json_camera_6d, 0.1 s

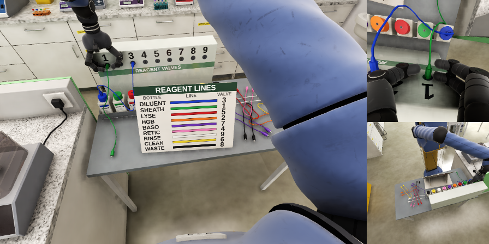R -360 -256 834, 0 61 79, -98 17 -13, 27, tips 0 -27 160, 15 23 160, -15 23 159. Base. Camera 1508, 0 -64 -77
{"arm": {"position": [-0.360, -0.256, 0.834], "rotation": [0.215, 0.777, -0.592, -0.977, 0.169, -0.133], "gripper": 0.027, "thumb": [0.000, -0.027, 0.160], "index": [0.015, 0.023, 0.160], "middle": [-0.015, 0.023, 0.159]}, "base": [0.000, 0.000, 0.000]}

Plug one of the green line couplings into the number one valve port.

{"arm": {"position": [-0.361, -0.256, 0.833], "rotation": [0.214, 0.776, -0.594, -0.977, 0.168, -0.132], "gripper": 0.034, "thumb": [0.000, -0.028, 0.159], "index": [0.015, 0.026, 0.160], "middle": [-0.015, 0.031, 0.160]}, "base": [0.000, 0.000, 0.000]}
